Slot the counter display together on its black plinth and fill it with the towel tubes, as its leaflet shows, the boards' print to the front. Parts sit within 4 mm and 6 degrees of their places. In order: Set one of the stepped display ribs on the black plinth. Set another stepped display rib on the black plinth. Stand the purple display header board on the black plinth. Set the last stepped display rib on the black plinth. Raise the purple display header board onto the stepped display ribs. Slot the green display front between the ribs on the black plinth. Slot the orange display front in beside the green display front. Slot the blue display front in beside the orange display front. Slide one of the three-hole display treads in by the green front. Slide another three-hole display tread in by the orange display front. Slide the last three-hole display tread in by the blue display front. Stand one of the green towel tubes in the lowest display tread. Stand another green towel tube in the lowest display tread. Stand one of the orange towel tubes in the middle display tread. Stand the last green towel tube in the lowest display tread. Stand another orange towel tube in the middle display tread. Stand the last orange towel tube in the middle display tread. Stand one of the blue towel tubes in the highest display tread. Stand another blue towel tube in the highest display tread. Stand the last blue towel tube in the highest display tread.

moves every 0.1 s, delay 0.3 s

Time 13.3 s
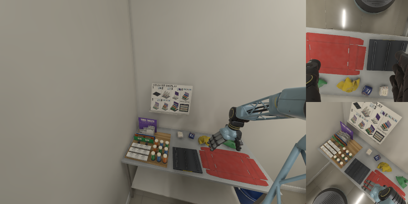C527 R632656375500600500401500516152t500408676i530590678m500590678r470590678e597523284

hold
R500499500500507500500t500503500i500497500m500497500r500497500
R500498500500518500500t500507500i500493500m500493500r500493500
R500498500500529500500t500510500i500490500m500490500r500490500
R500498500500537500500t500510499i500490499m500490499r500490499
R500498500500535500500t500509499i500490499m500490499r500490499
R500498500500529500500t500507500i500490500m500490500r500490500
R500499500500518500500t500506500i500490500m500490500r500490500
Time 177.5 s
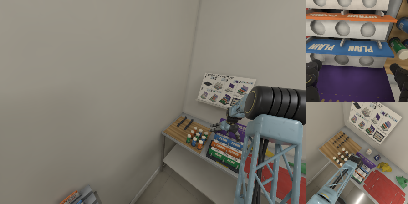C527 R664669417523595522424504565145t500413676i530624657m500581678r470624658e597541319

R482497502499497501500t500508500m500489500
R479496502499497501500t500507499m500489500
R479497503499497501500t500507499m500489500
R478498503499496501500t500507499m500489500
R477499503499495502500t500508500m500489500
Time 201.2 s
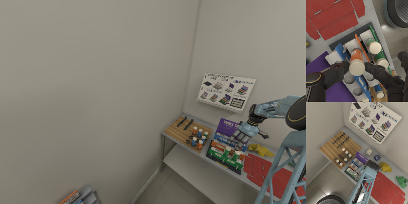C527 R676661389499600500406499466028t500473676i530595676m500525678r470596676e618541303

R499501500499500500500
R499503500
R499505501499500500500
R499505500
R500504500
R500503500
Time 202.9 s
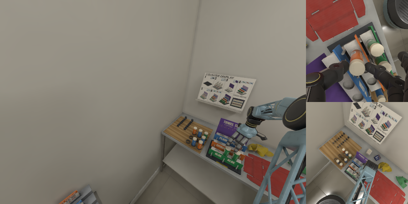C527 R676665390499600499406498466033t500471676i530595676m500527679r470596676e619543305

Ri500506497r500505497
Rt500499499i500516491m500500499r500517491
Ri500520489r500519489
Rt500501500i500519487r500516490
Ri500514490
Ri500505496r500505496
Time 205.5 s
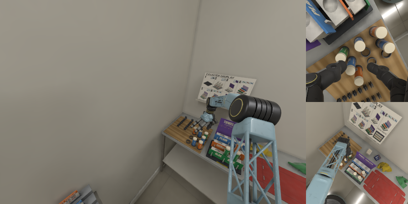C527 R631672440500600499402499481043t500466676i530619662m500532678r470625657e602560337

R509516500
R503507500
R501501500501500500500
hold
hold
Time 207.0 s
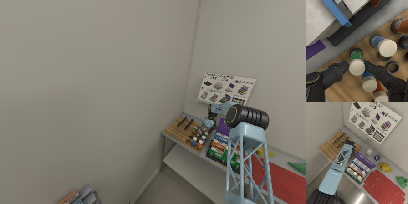C527 R640689444500600500401500483031t500472676i530619662m500527678r470625657e608572344

R500498500t500509497i500498501m500485495r500493506
R500490500t500510497i500494504r500491508
R499478500t500510497i500492506m500485495r500492506
R495463498i500492505r500491506
R489452496500499500500t500510497i500492505r500494504
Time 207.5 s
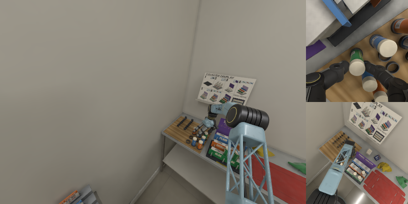C527 R640688444500600500401500483029t500473676i530616664m500525678r470619662e608571343

R481444492500498501500i500492505r500499501
R476444487499498501500i500492505r500502499
R479453478499498501500i500492505
R483465468499498501500
R492480455
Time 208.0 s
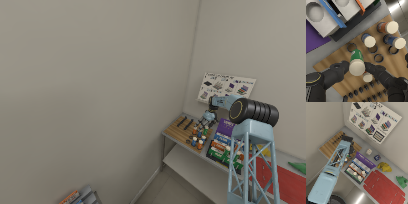C527 R633662441499600500402500481029t500473676i530604672m500525678r470607671e602557335

R499493446
R503507441499500500500
R507516441500499499500e493474466
R515518451
R524517463499499500500
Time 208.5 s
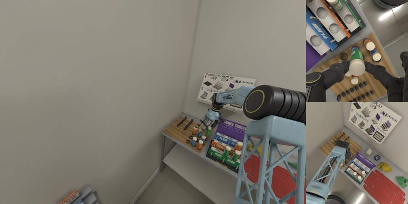C527 R628654416499600500402499479029t500473676i530599675m500525678r470608670e598538315

R530521477
R530524486499499500500
R519524493
R508521497
R501513500500500500500
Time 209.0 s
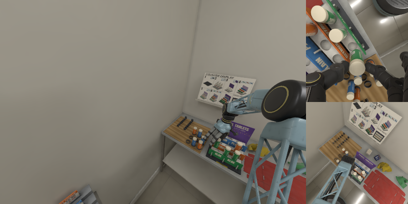C527 R641665398500600500403500477029t500473676i530599675m500525678r470608670e602535308

R500504500
hold
hold
R500500500499500501500
hold
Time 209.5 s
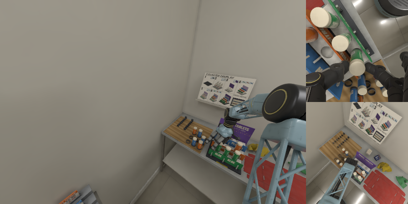C527 R643671397500600500403500477029t500473676i530599675m500525678r470608670e604537310

R501501500499500501500
R500502499
R500504500
R500504500
R500504500
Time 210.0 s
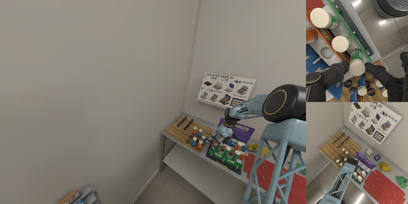C527 R643672397498600498403498477029t500473676i530599675m500525678r470608670e605538310

R500503500
hold
hold
hold
R500502499t500505499m500492498
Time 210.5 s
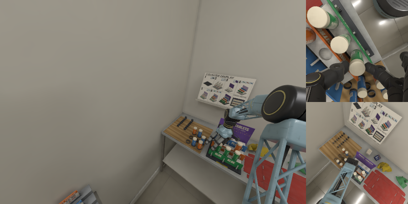C527 R643673397498600498403498477029t500473676i530599675m500525678r470608670e606539311

R500504499t500499500m500499500
R500503500m500501500
hold
R500500500t500499500m500501500
hold
Rt500497500m500502500
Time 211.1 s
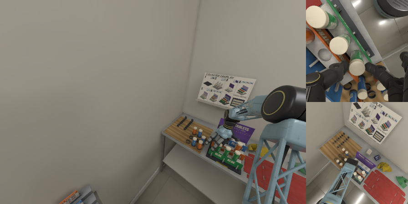C527 R643675397498600498403498477032t500471676i530599675m500527678r470608670e606539311

hold
R500498500t500499500i500506497m500501500r500504497
R500489500t500497500i500515491m500503500r500508494
R499480501i500514491r500512491
R497474506i500512492r500510492
R494475513i500511491r500508493
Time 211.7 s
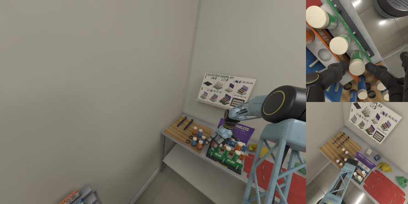C527 R643674397498600498403498477037t500469676i530602674m500529678r470609669e605539310

R485486522500499499500i500510492r500505495
R475500528500498499500i500505496r500505496
R461514529500498499500i500505496
R452523525501498500500i500504497r500505496
R451530520501497500500r500504496
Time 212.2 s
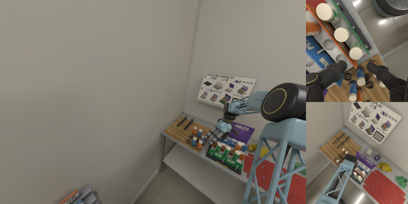C527 R638664404499600499403499476042t500466676i530620662m500531678r470619662e602538313

R459532517
R475530511501499500500
R490523504
R498512500
hold
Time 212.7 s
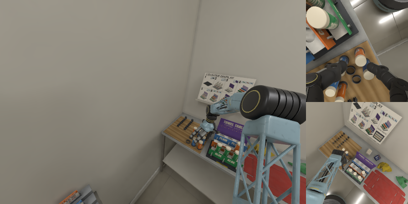C527 R616678416500600499404500472042t500466676i530624657m500532678r470624657e596544324

R500500500
hold
hold
R501504500
R502509499
